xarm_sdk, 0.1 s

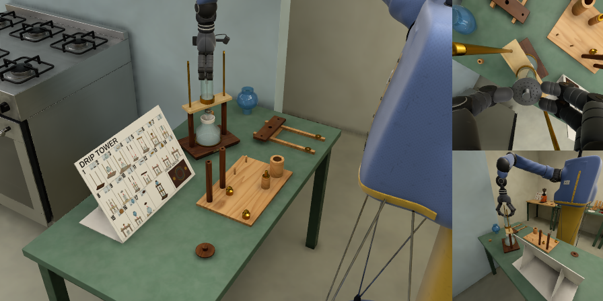R 854 -267 318, 1 2 -100, -46 89 2, 42, tips 0 -35 159, 15 30 160, -15 30 160. Base. Camera 11 1191 1136, 38 -73 -57, -89 -46 0
arm.set_servo_cartesian([853.9, -267.3, 317.9, 179.0, 1.0, -152.9])
arm.set_gripper_position(237)
arm.move_thumb(0.0, -35.2, 159.3)
arm.move_index(15.2, 29.8, 160.1)
arm.move_middle(-15.2, 29.6, 160.0)
base.move(0.0, 0.0, 0.0)

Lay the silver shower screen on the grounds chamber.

arm.set_servo_cartesian([853.2, -267.1, 312.3, 179.1, 1.0, -152.9])
arm.set_gripper_position(153)
arm.move_thumb(0.0, -31.4, 158.2)
arm.move_index(15.2, 26.3, 158.7)
arm.move_middle(-15.2, 26.1, 158.5)
